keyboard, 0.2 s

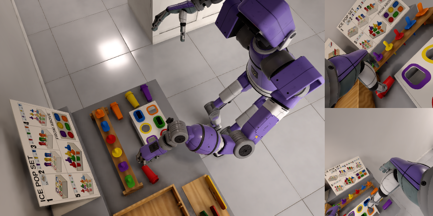R 49 779 703, -32 68 -66, -91 -2 41, 96, tips 15 -12 123, 21 106 124, 4 106 125, -13 107 122. L -25 1123 310, -7 98 -19, 95 13 30, 40, tips 15 -9 124, 15 -85 125, 6 -43 74, -10 -40 66. Base. Camera 1234, 3 90 44, 100 -3 0

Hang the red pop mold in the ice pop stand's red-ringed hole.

L> d6 f23 s27 i7 q11 l1
